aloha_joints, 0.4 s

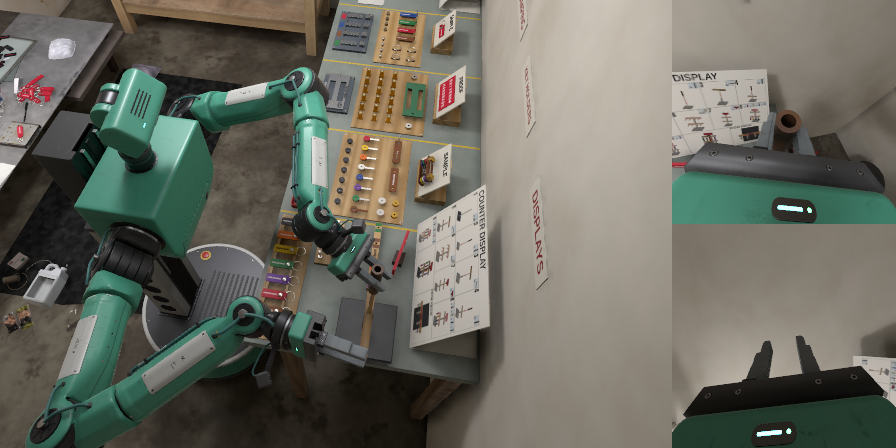R joints 141 69 -118 115 32 -55 -14, 661 -416 514, 99 -17 0, 0 0 -100, 35. L joints 118 -1 -100 81 61 -61 -102, 690 -201 371, 81 -29 -50, -33 -94 0, 23. Torso joints 574. Base. Camera 651 -632 1299, -8 51 -85, 98 17 1
[2.059, -0.024, -1.738, 1.407, 1.071, -1.064, -1.786, 0.21, 2.467, 1.198, -2.057, 2.002, 0.563, -0.954, -0.245, 0.32, 0.574, 0.000, 0.000, 0.000]

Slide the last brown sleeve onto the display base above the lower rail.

[2.025, -0.026, -1.761, 1.432, 1.021, -1.059, -1.741, 0.01, 2.466, 1.197, -2.058, 2.001, 0.563, -0.954, -0.245, 0.32, 0.574, 0.000, 0.000, 0.000]
